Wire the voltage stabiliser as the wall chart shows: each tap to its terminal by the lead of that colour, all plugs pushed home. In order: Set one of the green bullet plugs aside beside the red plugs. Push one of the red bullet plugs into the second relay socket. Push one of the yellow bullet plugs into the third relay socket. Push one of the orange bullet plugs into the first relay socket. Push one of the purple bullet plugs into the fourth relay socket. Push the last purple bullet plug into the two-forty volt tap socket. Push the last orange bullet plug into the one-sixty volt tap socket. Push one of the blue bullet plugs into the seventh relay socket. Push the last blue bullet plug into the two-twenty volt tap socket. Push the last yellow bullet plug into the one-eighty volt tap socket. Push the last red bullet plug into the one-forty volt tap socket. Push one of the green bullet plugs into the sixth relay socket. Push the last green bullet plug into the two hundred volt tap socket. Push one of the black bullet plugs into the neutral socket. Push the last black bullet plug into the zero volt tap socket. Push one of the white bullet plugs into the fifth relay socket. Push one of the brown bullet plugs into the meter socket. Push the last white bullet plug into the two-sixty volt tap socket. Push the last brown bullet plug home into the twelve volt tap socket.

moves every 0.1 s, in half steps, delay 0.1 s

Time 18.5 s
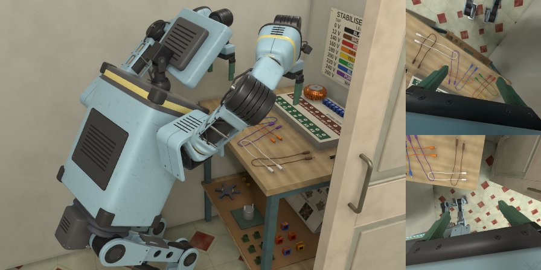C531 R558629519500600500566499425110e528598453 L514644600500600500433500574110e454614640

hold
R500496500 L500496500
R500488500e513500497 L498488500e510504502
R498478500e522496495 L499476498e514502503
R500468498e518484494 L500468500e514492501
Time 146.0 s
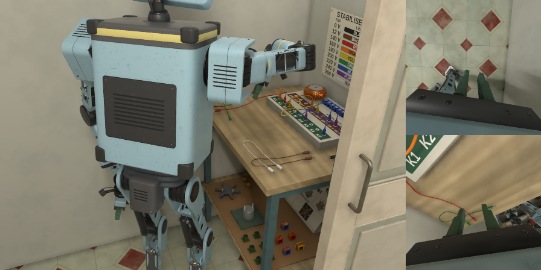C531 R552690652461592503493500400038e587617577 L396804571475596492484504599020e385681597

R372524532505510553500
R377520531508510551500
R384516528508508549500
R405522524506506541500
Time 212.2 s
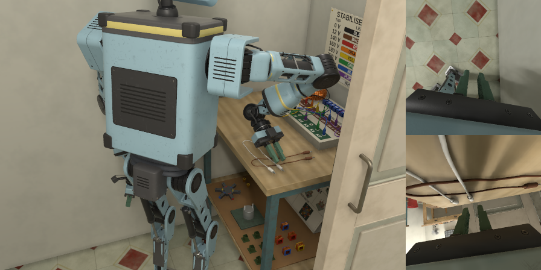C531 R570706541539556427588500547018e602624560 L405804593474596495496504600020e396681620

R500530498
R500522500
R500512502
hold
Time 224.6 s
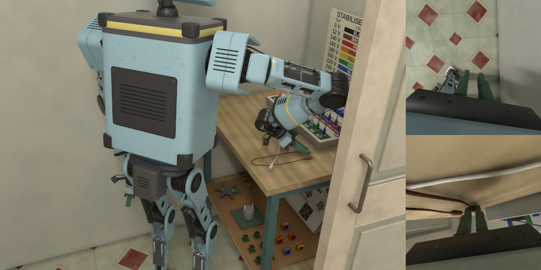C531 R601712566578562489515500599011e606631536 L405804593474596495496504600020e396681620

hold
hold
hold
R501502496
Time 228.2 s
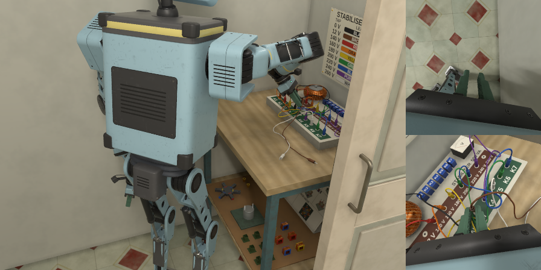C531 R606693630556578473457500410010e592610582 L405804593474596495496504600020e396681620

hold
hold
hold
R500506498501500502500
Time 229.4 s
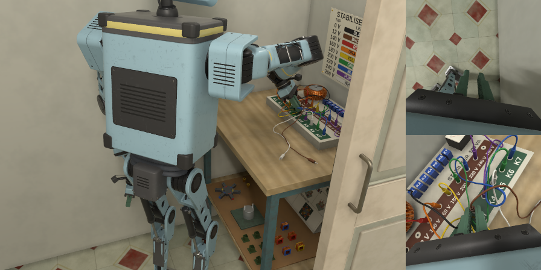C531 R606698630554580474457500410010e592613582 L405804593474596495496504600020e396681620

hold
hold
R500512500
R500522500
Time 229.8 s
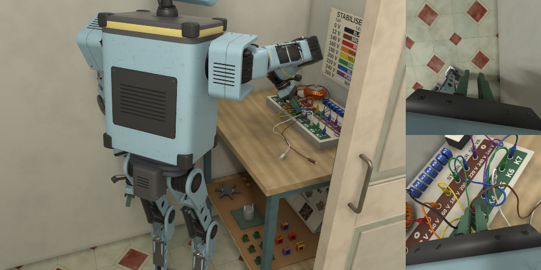C531 R606699630554580474457500410010e592613582 L405804593474596495496504600020e396681620

R500526498
R500526498
hold
hold
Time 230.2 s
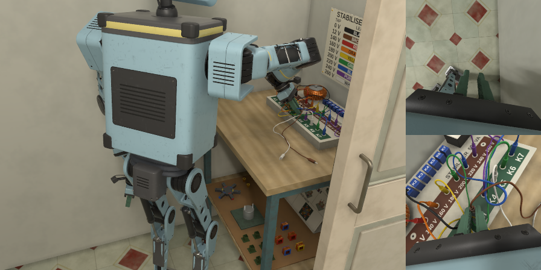C531 R606701630555579474456501410011e591615583 L404804593474596495496504600020e396681619

R500510498
R500506498
R500504498
hold
hold
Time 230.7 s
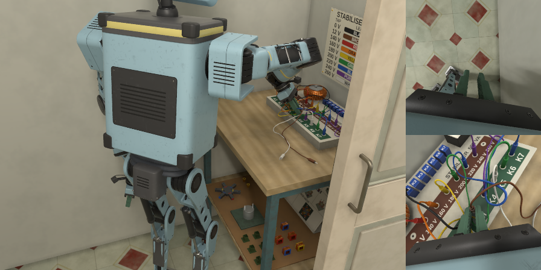C531 R606701630554580474457500410010e591615583 L405804593474596495496504600020e396681620

R500504500500500502519
hold
hold
hold
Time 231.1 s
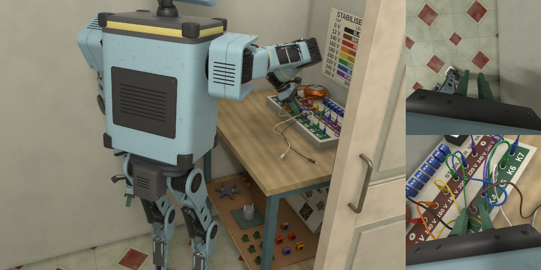C531 R606702630554580474457500410029e591615583 L405804593474596495496504600020e396681620

hold
R498494501
R493482504
R486464507
R482450508
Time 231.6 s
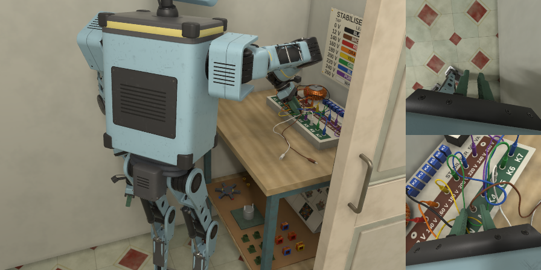C531 R605700630554580474457500410029e592614583 L405804594474596495496504600020e396681620

R478442507501498502500
R477440502503494505505e509458488
R475446483506484516500e530452456
R472456462509472531505
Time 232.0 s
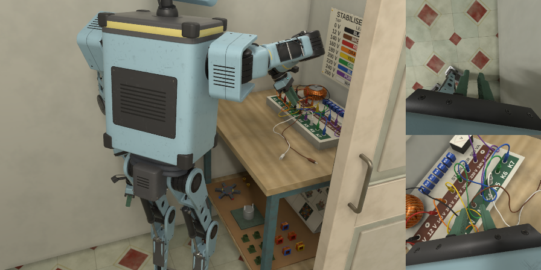C531 R600688632553582476459500409035e593607581 L405804594474596495496504600020e396681620

R469474436511460546500
R464488421513450557500
R463510410507446564500
R462526406500446566500
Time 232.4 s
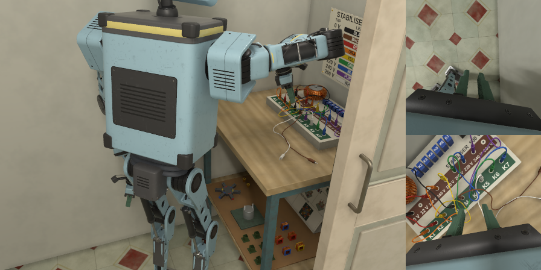C531 R593681620529596495486500401040e605601557 L405804594474596495496504600020e396681619

R460536403494446565500
R461536401488444563500
R462536398480444563500
R463534394474446562500e499520479
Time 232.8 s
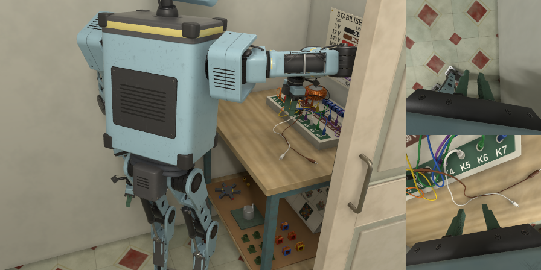C531 R585687599484599495527499404040e610606532 L405804593474596495496504600020e396681619

R465530392469446558500e500518508
R469524393464446553500
R473520396461448548500
R479516404461452540500
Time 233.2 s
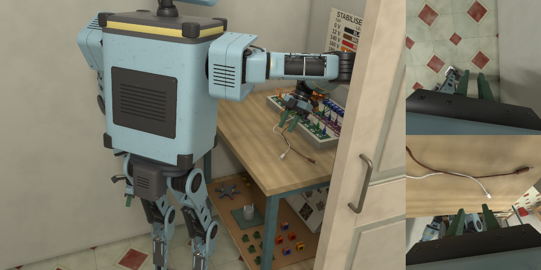C531 R578693576454580462563500423040e609611532 L405804593474596495496504600020e396681620

R485526428468464527500
R491534452477476517500
R496532476488488507500
R498526493
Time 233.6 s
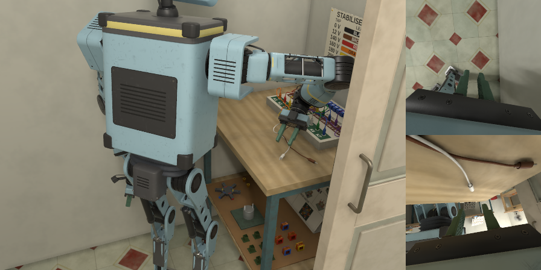C531 R574699561453557433582501443040e608618540 L405804594474596495496504600020e396681620

R500514500
R500506500500500500500
hold
R500500500
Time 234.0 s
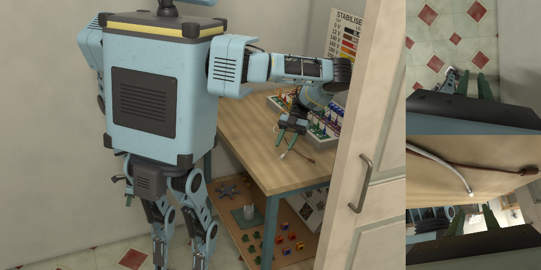C531 R574702560454556431583500444040e608620542 L405804594474596495496504600020e396681620

R500502500500500500478
R502514500
R502526499
R502536499
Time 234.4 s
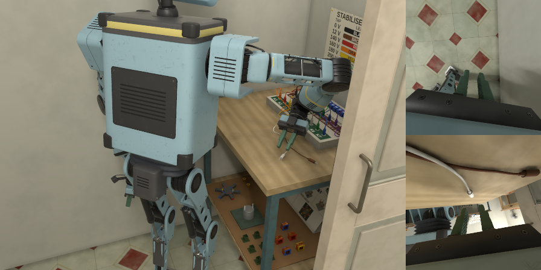C531 R574703560454556431583500444018e608620543 L405804593474596495496504600020e396681620

R500538500e494526509
R500532500
R500522500
hold
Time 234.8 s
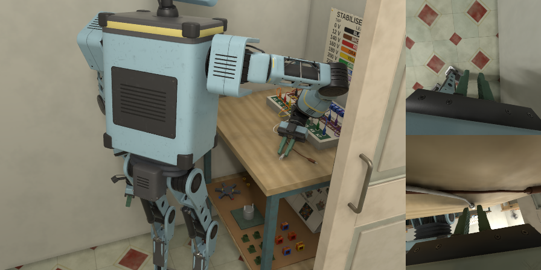C531 R575711559454556431583500444018e606625545 L405804593474596495496504600020e396681620

hold
R500504500500500500482
hold
hold
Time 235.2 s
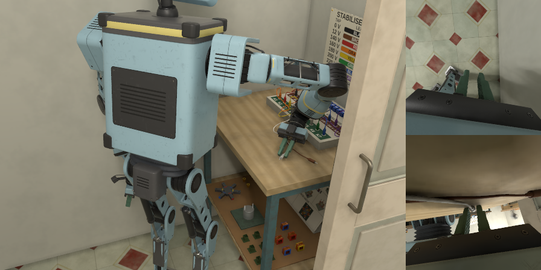C531 R575712560453555431583500444011e606626545 L405804593474596495496504600020e396681620

R500504500502500499500
hold
hold
R500492500
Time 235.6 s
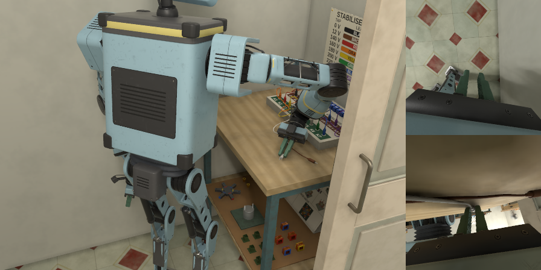C531 R575712560454555431583500444010e606626545 L405804593474596495496504600020e396681620

R502478500
R504454501502502499500
R509436504505504497500
R521418514513506491500
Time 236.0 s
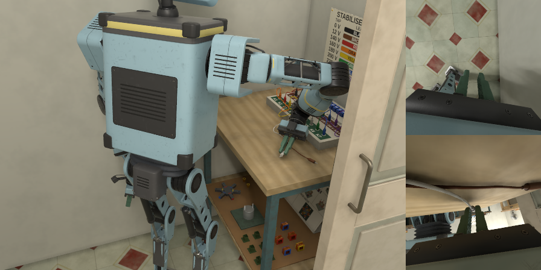C531 R575707560454557432583500444010e607623542 L405804593474596495496504600020e396681620

R536408521520510485500
R550404531528514478500
R563412538534518471500
R579438547540524463500
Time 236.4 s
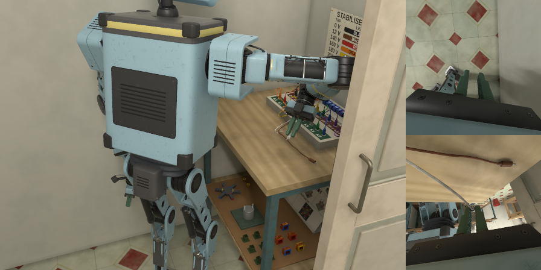C531 R582688564456571445578500438010e609612528 L405804594474596495496504600020e396681620

R595466555547528454500
R610488563549530444500
R619500567551530438500
R625502569548530432500
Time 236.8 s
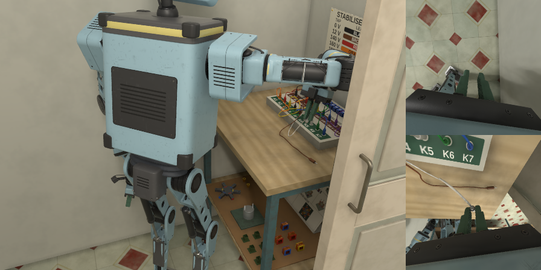C531 R602679576477595480564499423010e608608513 L405804593474596495496504600020e396681620

R626500565545532429500
R621496561540530430500
R612500555534528432500e505498520
R582516541524520446500
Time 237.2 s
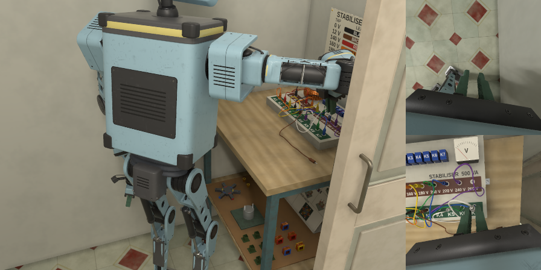C531 R628679590526596512544499410010e607608509 L405804593474596495496504600020e396681620

R553534528515512465500
R524558510506506483500
R507564504
R500554500
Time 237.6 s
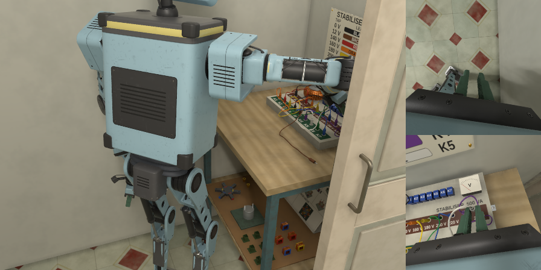C531 R641685596552583519533500406010e608609516 L405804593474596495496504600020e396681619

R498534500
R498518500500500500500
hold
hold
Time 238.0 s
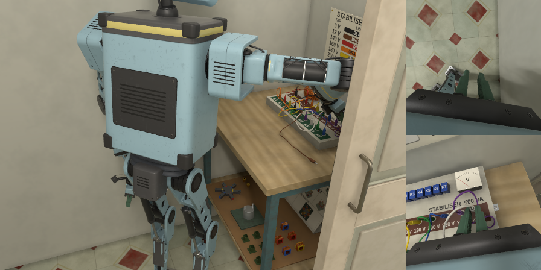C531 R641693596553583519533500406010e608611519 L405804593474596495496504600020e396681619

hold
R500508500500500502500
R502514499
R503514497500500502500
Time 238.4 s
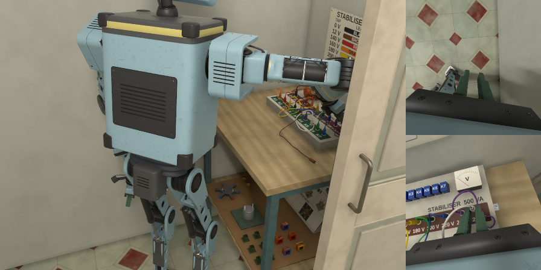C531 R641694596552583518533500406010e608611519 L405804593474596495496504600020e396681619

R501510496
R502508492
R502506490
hold
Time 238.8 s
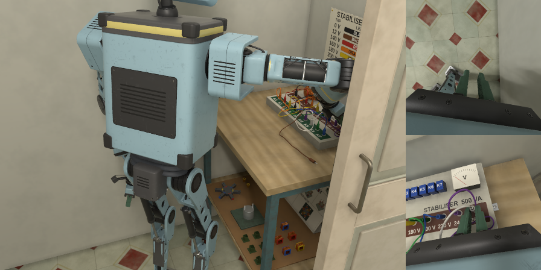C531 R642696595552583518533500406010e608612519 L405804593474596495496504600020e396681619

R500504498
R500508500
R500510500
R500510500
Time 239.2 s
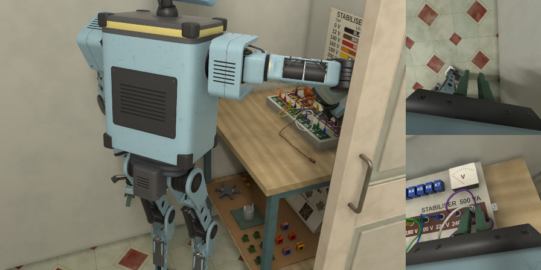C531 R642698594552583518533500406010e608612519 L405804593474596495496504600020e396681619

R500510500
R500508500
hold
hold
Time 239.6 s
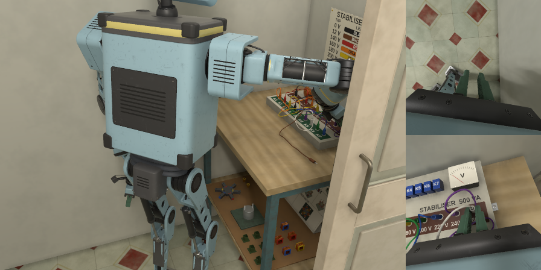C531 R642699594552583518533500406010e608612520 L405804593474596495496504600020e396681619

R500512500
R500522498
R502524500
R502526500
R502524499
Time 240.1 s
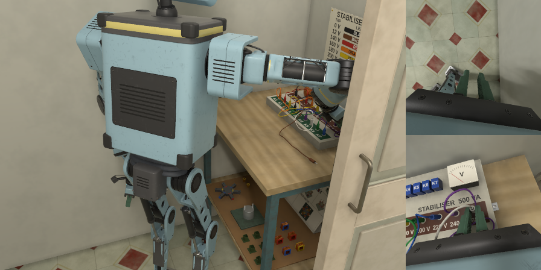C531 R642700594553583519533500406010e609613520 L404804593474597495496504600020e396681619

hold
R500512498
R502506499
hold
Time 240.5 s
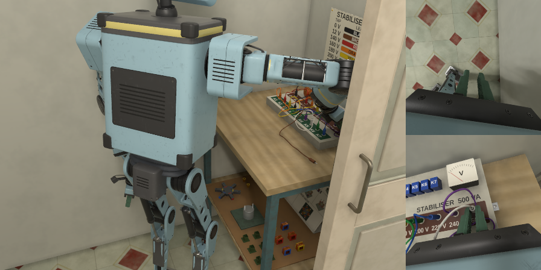C531 R642701594553583519533500406010e609613521 L404804593474596495496504600020e396681619

hold
hold
hold
R500506500500500502520
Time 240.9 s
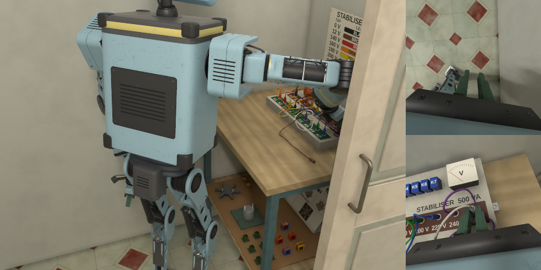C531 R642701594552583519533500406010e609613520 L405804593474596495496504600020e396681619

hold
hold
hold
R499494498
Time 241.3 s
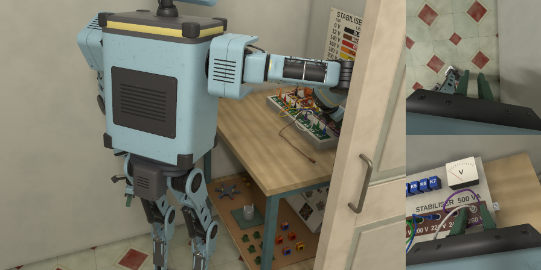C531 R642702594552583519533500406030e609613521 L405804594474596495496504600020e396681620

R495486497
R489470495
R483454494
R476442490498498501503
